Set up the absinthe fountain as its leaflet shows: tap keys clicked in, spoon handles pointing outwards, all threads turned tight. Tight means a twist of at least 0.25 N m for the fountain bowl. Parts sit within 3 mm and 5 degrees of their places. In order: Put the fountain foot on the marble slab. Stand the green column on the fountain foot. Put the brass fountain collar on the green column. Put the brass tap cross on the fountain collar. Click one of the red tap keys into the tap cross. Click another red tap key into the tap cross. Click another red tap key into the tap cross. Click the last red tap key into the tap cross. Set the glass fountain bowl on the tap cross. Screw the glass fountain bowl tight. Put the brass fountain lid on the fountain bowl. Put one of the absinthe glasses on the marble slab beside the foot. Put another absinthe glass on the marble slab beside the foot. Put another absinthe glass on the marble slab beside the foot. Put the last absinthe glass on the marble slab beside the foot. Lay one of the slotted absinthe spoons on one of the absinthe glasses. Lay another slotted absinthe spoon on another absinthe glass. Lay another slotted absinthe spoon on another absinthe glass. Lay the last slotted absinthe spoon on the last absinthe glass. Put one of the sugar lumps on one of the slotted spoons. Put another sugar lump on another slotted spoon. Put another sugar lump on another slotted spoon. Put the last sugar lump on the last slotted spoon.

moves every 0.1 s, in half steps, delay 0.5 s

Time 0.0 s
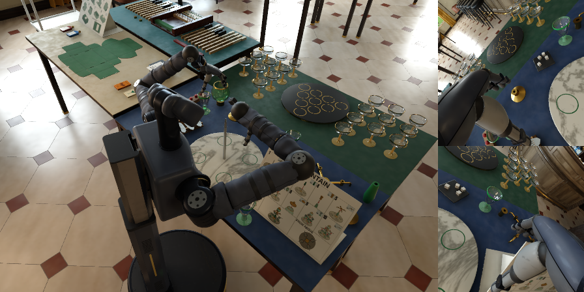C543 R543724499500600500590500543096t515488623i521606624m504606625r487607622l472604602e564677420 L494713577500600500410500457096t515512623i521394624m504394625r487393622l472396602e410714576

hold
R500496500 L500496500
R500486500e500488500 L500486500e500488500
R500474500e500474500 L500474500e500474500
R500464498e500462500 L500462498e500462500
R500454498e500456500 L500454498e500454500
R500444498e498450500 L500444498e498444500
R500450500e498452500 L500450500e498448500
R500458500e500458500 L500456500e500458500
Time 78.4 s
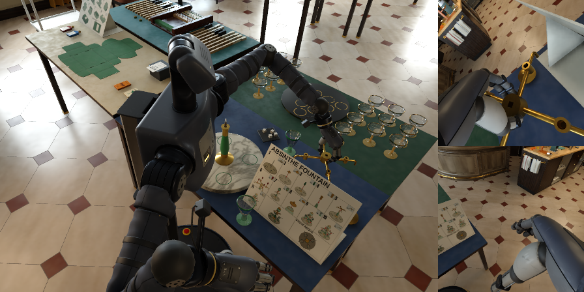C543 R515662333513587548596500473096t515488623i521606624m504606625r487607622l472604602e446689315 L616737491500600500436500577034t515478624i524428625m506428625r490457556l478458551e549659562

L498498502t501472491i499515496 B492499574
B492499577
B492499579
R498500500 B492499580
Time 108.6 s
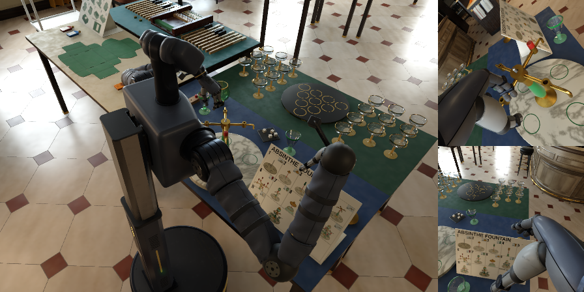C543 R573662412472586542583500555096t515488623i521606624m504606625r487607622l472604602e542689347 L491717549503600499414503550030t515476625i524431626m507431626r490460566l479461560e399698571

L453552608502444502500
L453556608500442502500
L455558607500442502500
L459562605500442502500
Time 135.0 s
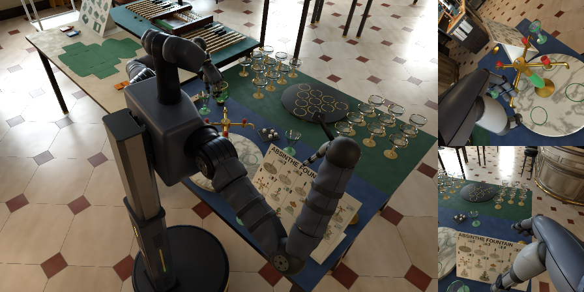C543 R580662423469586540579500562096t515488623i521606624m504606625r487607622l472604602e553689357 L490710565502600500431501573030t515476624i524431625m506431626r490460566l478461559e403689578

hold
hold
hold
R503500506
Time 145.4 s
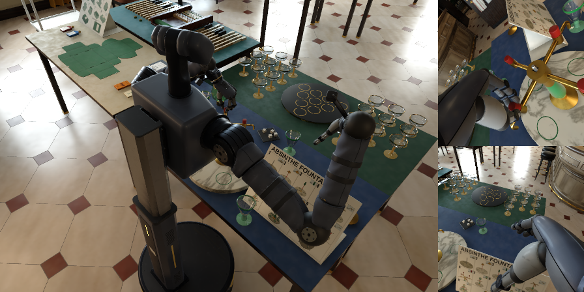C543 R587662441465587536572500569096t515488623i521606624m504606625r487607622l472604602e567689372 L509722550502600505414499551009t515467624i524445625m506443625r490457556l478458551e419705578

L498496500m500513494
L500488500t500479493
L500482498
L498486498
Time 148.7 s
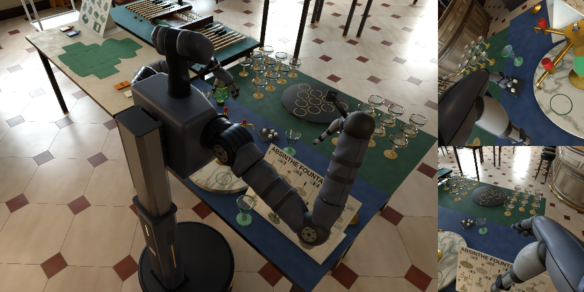C543 R587662441465587536572500569096t515488623i521606624m504606625r487607622l472604602e567689372 L508722579500600503405499531096t515511623i524398625m507395626r490460566l479461560e412700579

L496536613500474498500
L496536615500474498500
L494536615500474500500
L496536611500476500500
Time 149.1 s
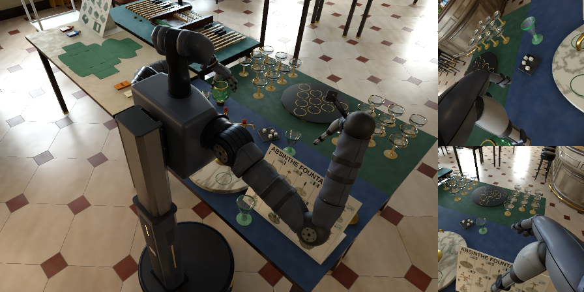C543 R587662441465587536572500569096t515488623i521606624m504606625r487607622l472604602e567689372 L506730604499600502401499512096t515512623i524396625m507394625r490460566l479461560e413700579

L498530593502480500500
L499522568502484500500
L500508536
L503500512
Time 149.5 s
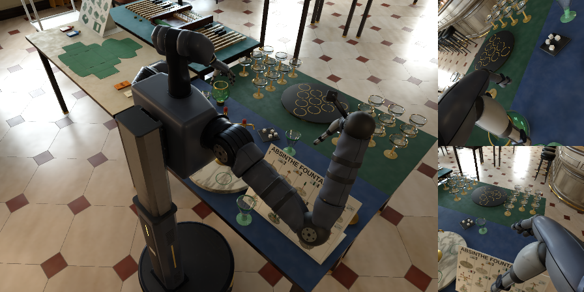C543 R587662441465587536572500569096t515488623i521606624m504606625r487607622l472604602e567689372 L505738629500600500400500492096t515512623i524396625m507394625r490460566l479461560e421701581

hold
hold
hold
hold
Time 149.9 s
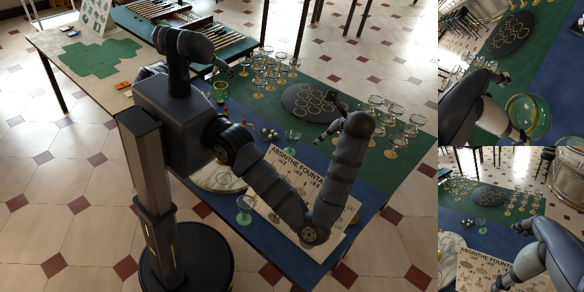C543 R588662441465587536572500569096t515488623i521606624m504606625r487607622l472604602e567689372 L504745649500600499403500477096t515512623i524396625m507394625r490460566l479461560e434699583

L498514500500498500500
L496528500
L498542500
L500546502
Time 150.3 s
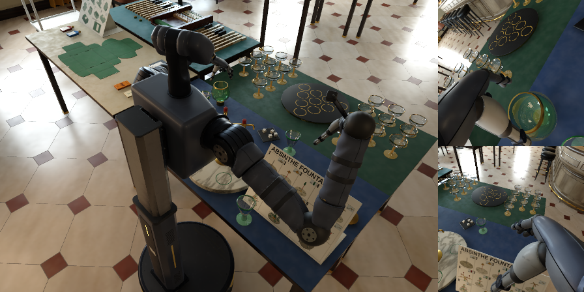C543 R587662441465587536572500569096t515488623i521606624m504606625r487607622l472604602e567689372 L504745651500600500403500476096t515512623i524396625m507394625r490460566l479461560e436698583

L500542500
L498528500t500496502i500504501m500504500
L500516498t500488502i500512501m500512500
L500506500t500489501i500510500
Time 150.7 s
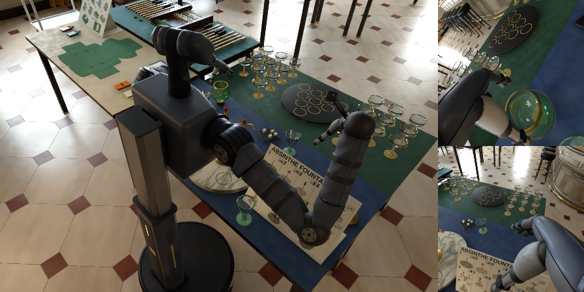C543 R587662441465587536572500569096t515488623i521606624m504606625r487607622l472604602e567689372 L504749651500600500403500476096t515512623i524396625m507394625r490460566l479461560e436699583

Lt500488500i500504499m500512500
Lt500495502i500498500m500501500
Lt500486503i499505502m499507500r500500498l500499498
Lt500474502i499514502m499514499r500500497l501500497
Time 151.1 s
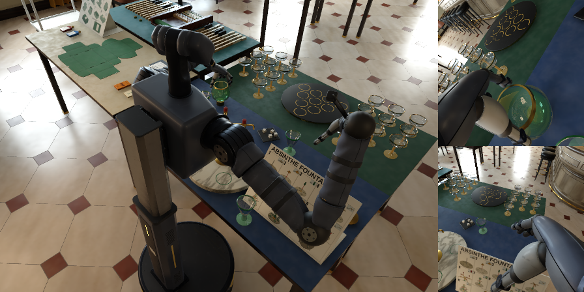C543 R587662441465587536572500569096t515488623i521606624m504606625r487607622l472604602e567689372 L504757651500600500403500476096t515511624i523400626m507396625r490460566l479461560e438701582

Lt500469501i499517502m499517499l501499497
Lr500500497l501499497
Lt501470500i499516501m500517498r500500497
Ll500500498
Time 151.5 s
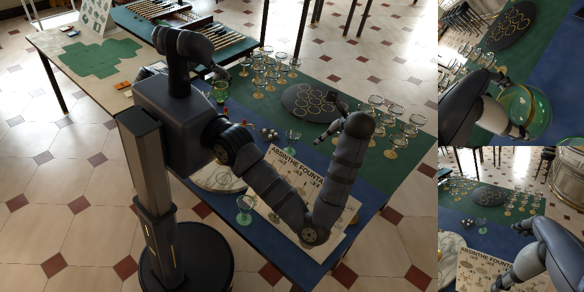C543 R587662441465587536572500569096t515488623i521606624m504606625r487607622l472604602e567689372 L504758651500600500403500476084t515503626i523403626m507404625r490460566l478461559e439701582

Lr500500497l500500498
hold
L498494500t500469501m500516499r500499497l500499498
L498484500
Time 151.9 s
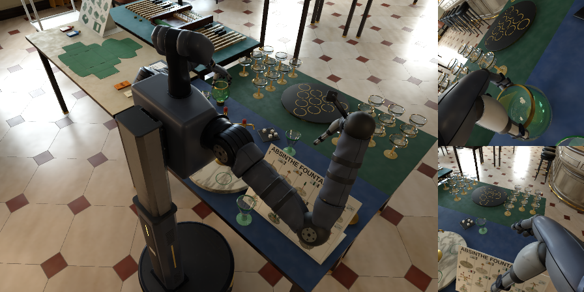C543 R587662441465587536572500569096t515488623i521606624m504606625r487607622l472604602e567689372 L504758651500600500403500476081t515501626i523405627m506405625r490459562l479460556e439701582

L500466500
L502454500r499499498l500499498
L502452498
L500462498
L500478500
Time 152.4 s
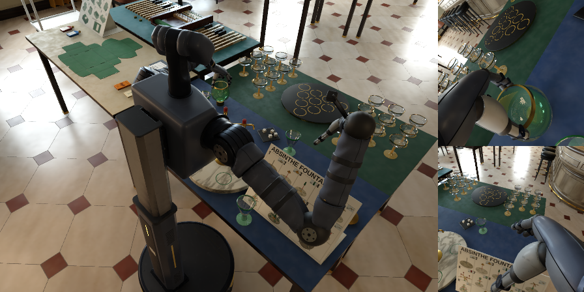C543 R587662441465587536572500569096t515488623i521606624m504606625r487607622l472604602e567689372 L503757651500600500403500476081t515502626i523405626m506406625r490459558l479459553e438701582

L500492500
hold
hold
hold
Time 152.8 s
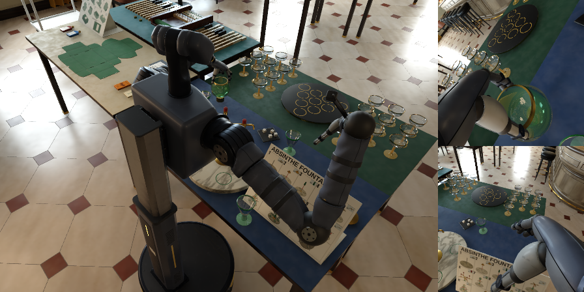C543 R587662441465587536572500569096t515488623i521606624m504606625r487607622l472604602e567689372 L504749651500600500403500476081t515502626i523406626m507406625r490458556l478458551e436700583

hold
L502496498
hold
hold
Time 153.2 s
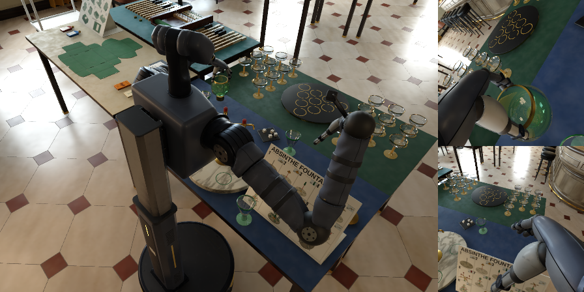C543 R587662442465587536572500569096t515488623i521606624m504606625r487607622l472604602e567689372 L504748651500600500403500476081t515502626i523406626m507406625r490458556l478458551e436699583

hold
L502474478500506500500
L505448455500514500500
L507424435502522500500
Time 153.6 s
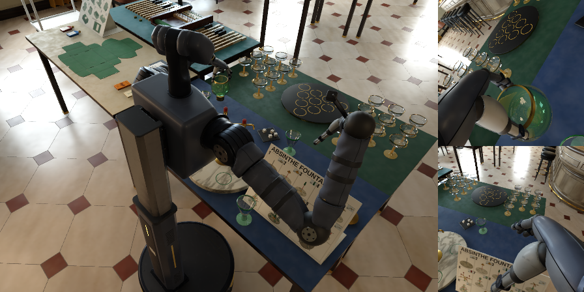C543 R587662441465587536572500569096t515488623i521606624m504606625r487607622l472604602e567689372 L504748651500600500403500476081t515502626i523406626m507406625r490458556l478458551e436699583

L507410419500528500500
L508402411498530500500e464480506
L510402410498530500500e473476507
L508406409498528500500t501470501r500499500
L506408407498526500500
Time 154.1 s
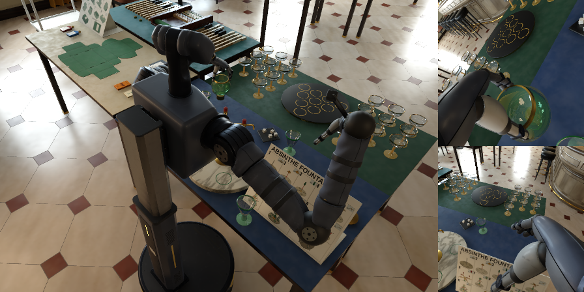C543 R588662442465587536572501569096t515488623i521606624m504606625r487607622l472604602e567689372 L505743647500600500402500480081t515502626i523406626m507406625r490458556l478458551e432699583

L502410403498522500500
L499412400498518500500t501470500i500516501m499516499
L497416398498518500500
L499418396500518500500
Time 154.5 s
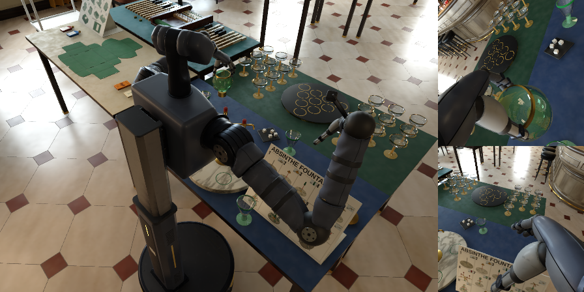C543 R587662441465587536572500569096t515488623i521606624m504606625r487607622l472604602e567689372 L507724628500600500400500501081t515502626i523406626m507406625r490458556l478458551e424696584

L499426394500518500500
L500432389498518500500
L501442383498520500500
L505450379498524498500
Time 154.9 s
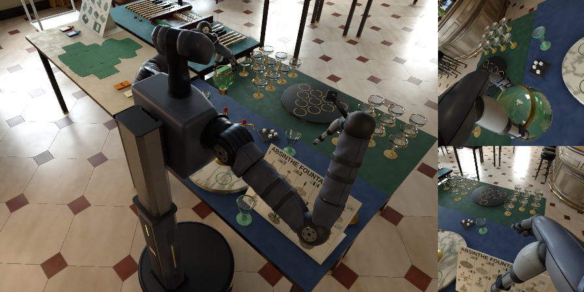C543 R587662441465587536572500569096t515488623i521606624m504606625r487607622l472604602e567689372 L507705608500600500402500518081t515502626i523406626m507406625r490457556l478458551e421692585

L505458377498526498500
L505464377498528500500
L507474375498532500500
L508482372498534500500
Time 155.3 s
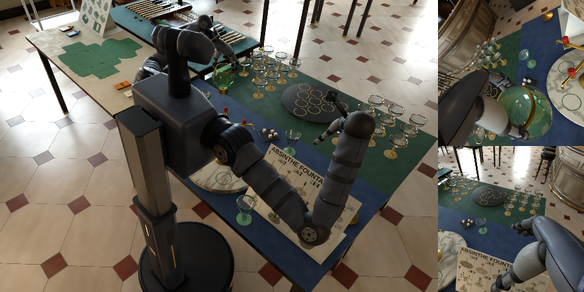C543 R587662441465587536572500569096t515488623i521606624m504606625r487607622l472604602e567689372 L507690585500600501405499531081t515502626i524406627m506406626r490457556l478458551e423689586

L507490377498536500500
L506498389498532500500
L504512427498522500500
L502524466498510498500
